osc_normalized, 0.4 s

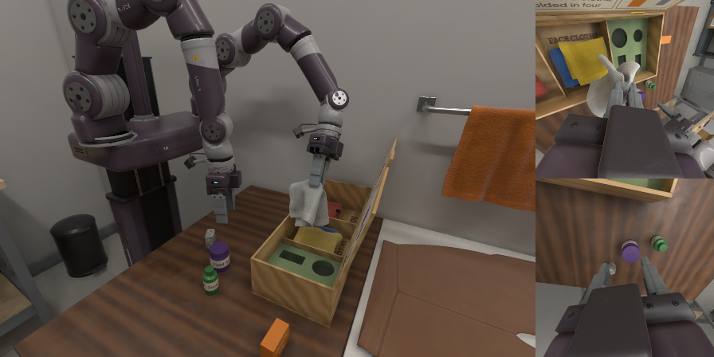R 337 -87 177, 3 0 -100, 36 -93 1, 57. L 528 68 243, 1 -48 -88, -25 -85 46, 12. Base. Camera 723 -531 532, -46 79 -41, 87 50 -1

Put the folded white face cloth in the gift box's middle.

[-0.001, 0.002, 0.000, 0.000, 0.000, 0.000, -0.21, 0.003, -0.093, -0.058, 0.220, -0.038, 0.037, 0.85, 0.000, 0.000, 0.000]
